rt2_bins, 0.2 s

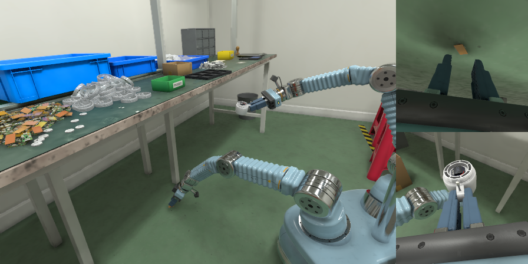R 488 225 617, 11 94 -32, 98 -4 21, 11. L 633 631 46, 27 52 -81, -88 47 1, 34. Camera -392 696 931, 89 -21 -40, -25 -97 -5

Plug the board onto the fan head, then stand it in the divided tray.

0 128 128 128 128 128 128 255 134 134 120 144 120 133 163
